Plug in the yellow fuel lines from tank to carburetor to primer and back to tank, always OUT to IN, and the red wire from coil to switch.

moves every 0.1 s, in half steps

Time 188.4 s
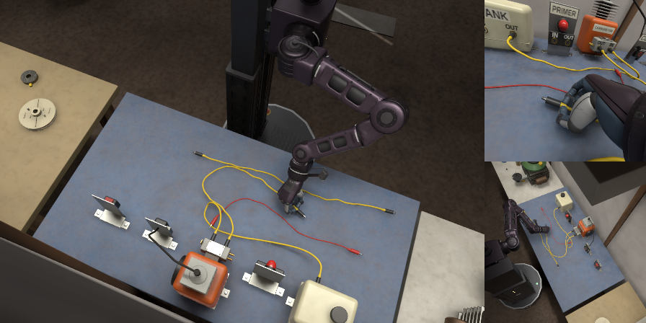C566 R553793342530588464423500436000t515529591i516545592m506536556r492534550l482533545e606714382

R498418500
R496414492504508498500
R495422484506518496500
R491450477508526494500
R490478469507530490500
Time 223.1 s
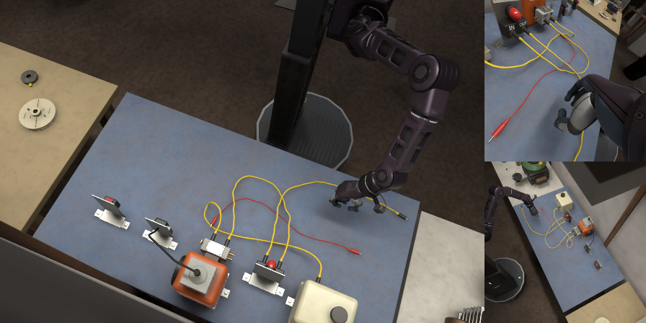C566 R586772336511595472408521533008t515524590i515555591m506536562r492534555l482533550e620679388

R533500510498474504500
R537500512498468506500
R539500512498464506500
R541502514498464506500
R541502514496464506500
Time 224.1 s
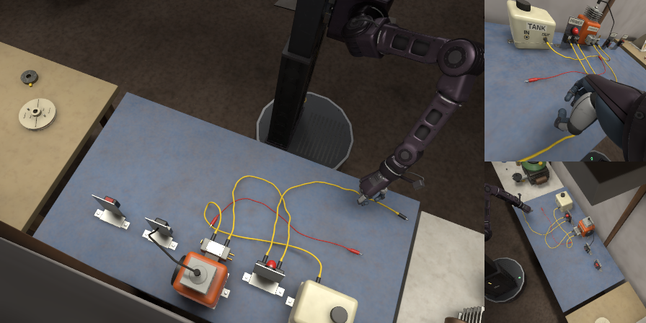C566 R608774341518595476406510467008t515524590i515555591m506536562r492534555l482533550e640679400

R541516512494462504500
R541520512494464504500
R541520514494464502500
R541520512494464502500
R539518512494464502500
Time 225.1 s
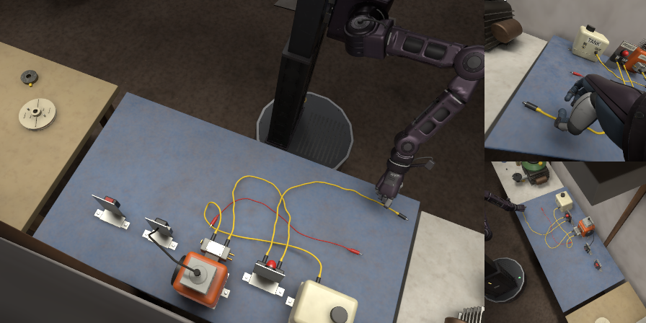C566 R627783346527594480440500420008t515524590i515555591m506536562r492534555l482533550e659696410

R506502506
hold
hold
hold
R510512493498500494500
R519526485493500490500
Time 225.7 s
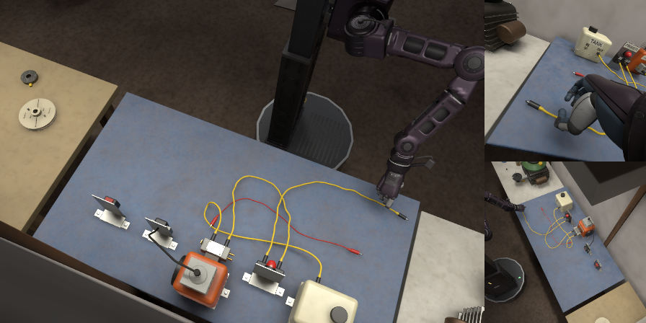C566 R629784346529593479441500419008t515524590i515555591m506536562r492534555l482533550e660698411

R527538478491500486500
R529542478489500487500
R523544483491498488500
R514540491e500542492
R506532498498500496500e498528492
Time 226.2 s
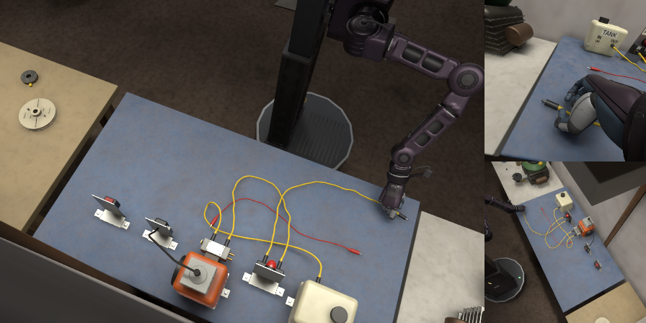C566 R635796340538589473442500418008t515524590i515555591m506536562r492534555l482533550e661712409

R502520500
R502510502
hold
hold
Rt500505500i500496500
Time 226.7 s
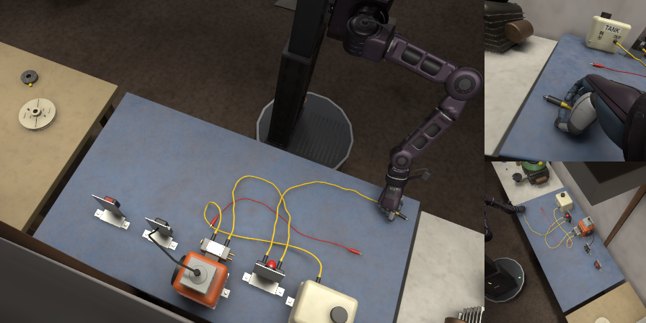C566 R636799340539588473442500419008t515524590i515555591m506536562r492534555l482533550e661715408

hold
Ri501496500
Ri501496500
Ri501496500
Ri500496500
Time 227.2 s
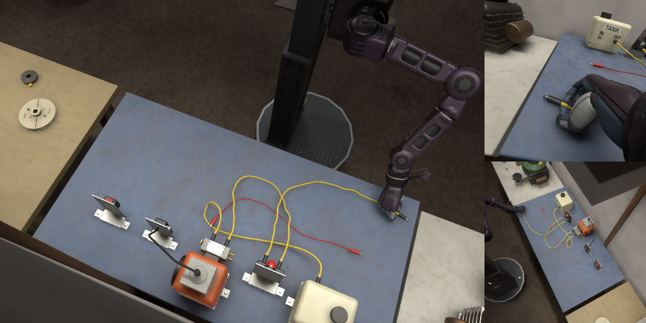C566 R636799340539588473442500419000t515529590i516548591m506536562r492534555l482533550e661715408

Rt500502500i500496500
Rt500503500i499500500
Rt500502499i500498499
Rt500505497i501494497m500500498r500500498l501500498
Rt501508496i502491495m500500497
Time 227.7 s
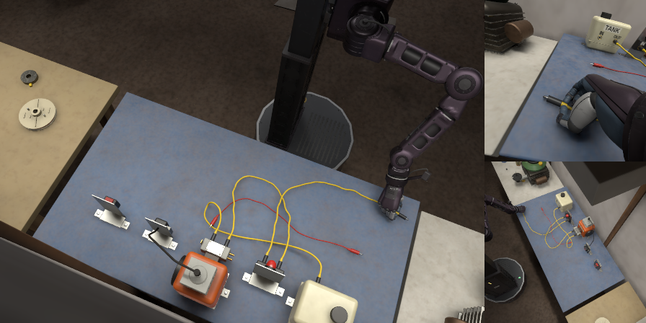C566 R636799340539588473442500419000t515530590i516546591m506536561r492534554l482533549e661715408

Rr500500497
R498498502t501505498i501495498m500500497l500500498
Rt500503499i500497499m500500497r500500498
Rr500500498l500500498
R500496502i500496498m500500498r500500498l500500498
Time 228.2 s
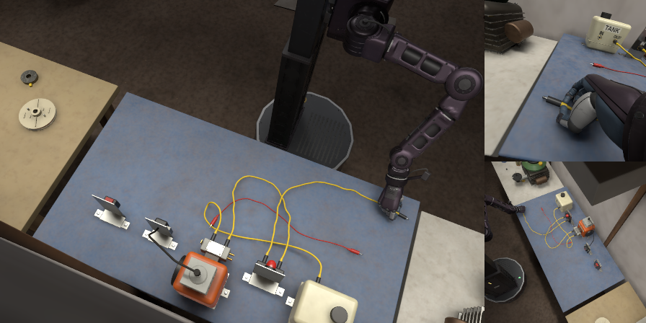C566 R636799340539588473442500419000t515530590i516546592m506536557r492534551l482533546e661715408

R500484502m500501498l500501498
R500470502
R498450502r500501499
R500434502
R498428502
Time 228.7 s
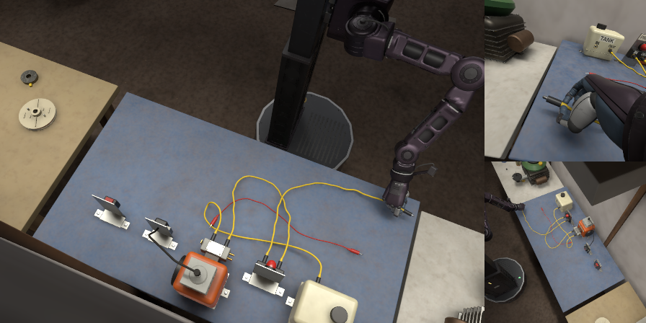C566 R636787340539588473442500419000t515530590i516546592m506537555r492534549l482534545e661705409

R498432502
R498444502
R500456502
R500474502
hold
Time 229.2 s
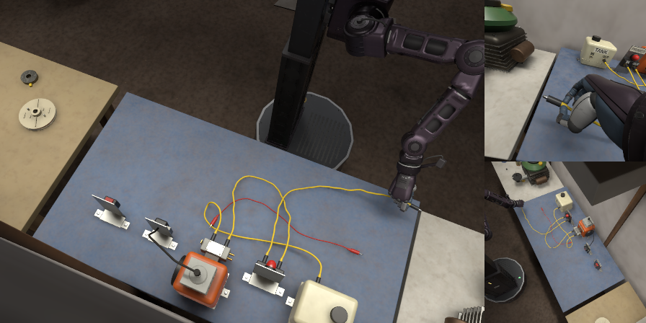C566 R636775340539588473442500419000t515530590i516546592m506537555r492535549l482534544e658692411

hold
hold
B502497496
B509489485
B519478469
B528468454
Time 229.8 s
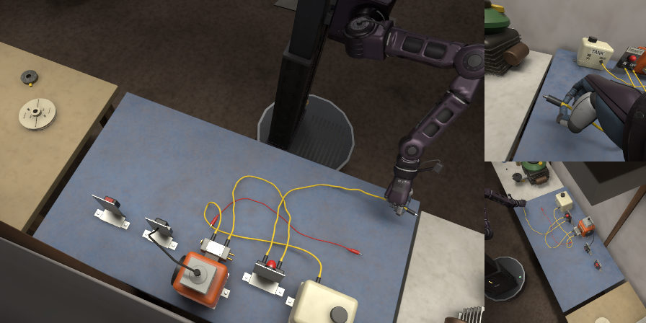C566 R630775334537588470438500421000t515530590i516546592m506537555r492535549l482534544e656692403

B534460444
B537456438
B538454436
B535458440
B530464449
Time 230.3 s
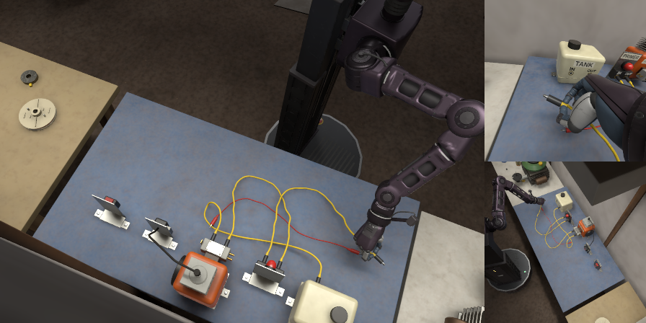C566 R600776299530588464422501437000t515530590i516546592m506537555r492535549l482534544e641692363

B522473462
B514484478
hold
hold
hold
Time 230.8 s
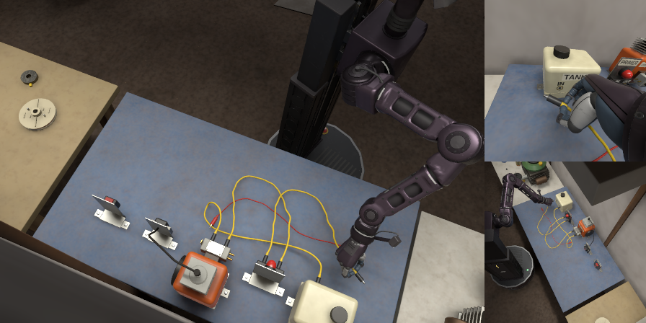C566 R588776290527588461418500443000t515530590i516546592m506537555r492535549l482534544e635692351

hold
hold
hold
hold
hold
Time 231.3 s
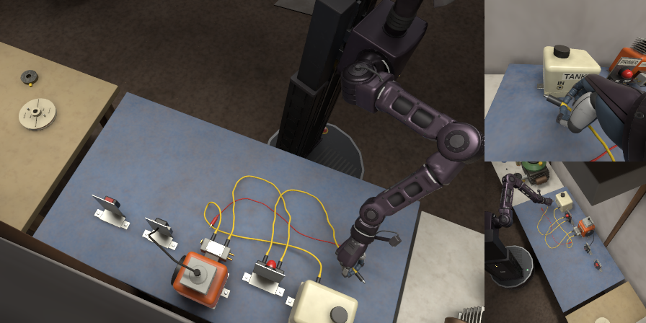C566 R589776291527588461418500443000t515530590i516546592m506537555r492535549l482534544e634692350

R500500504500508500500
R498502502500516500500
R498504502502526502500
R498504504502532502500
R498504504502534502500
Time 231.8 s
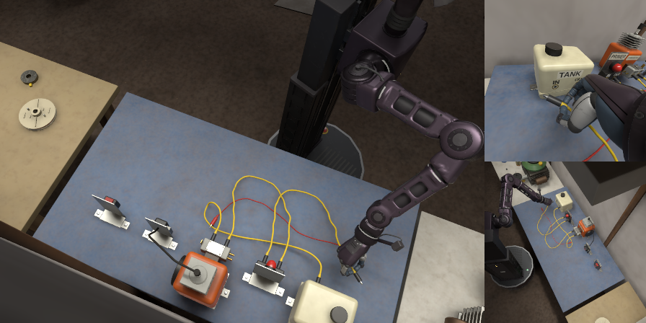C566 R588777291519589458409500459000t515530590i516546592m506537555r492535549l482534544e637693352

R498504504502536502500
R498504502502536502500
R498506502502536502500
R496506502504536500500
R496506502504536500500
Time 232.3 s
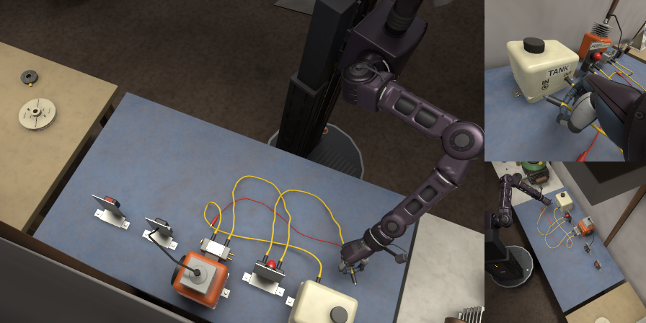C566 R587779291504590457400500491000t515530590i516546592m506537555r492535549l482534544e638695353

R496508502502536500500
R498508502502536500500
R498506500504536500500
R496506500504532500500
R496506500502528500500
